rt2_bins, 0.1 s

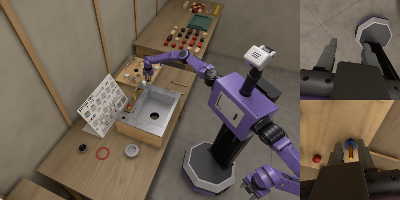R 288 -771 57, 0 0 -100, -94 34 0, 31. L 340 399 327, 0 0 -100, 0 -100 0, 51. Base. Camera 884 439 1323, -30 -58 -76, -89 45 0

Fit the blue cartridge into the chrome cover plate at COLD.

0 128 128 128 129 130 128 255 128 128 128 128 128 128 117 128 128 128
